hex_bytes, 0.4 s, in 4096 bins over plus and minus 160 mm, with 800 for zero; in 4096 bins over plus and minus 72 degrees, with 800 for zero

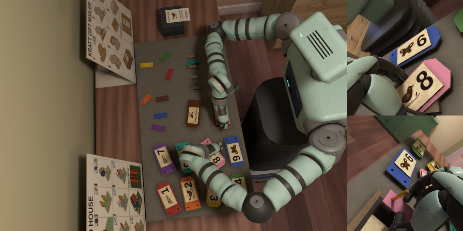R 153 1206 422, 2 100 -2, 9 -2 -100, 11, tips 15 23 91, 15 55 92, 5 38 54. L 105 1221 288, 2 100 2, -82 2 -57, 56, tips 13 -4 104, 18 -73 105, 4 -73 105. Base. Camera 1248, -4 93 35, 100 5 0

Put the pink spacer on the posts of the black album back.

7FF7F39188007E9800FFF8008008008008008008008008008008008008008008007CD800800800800800800800800800800800800
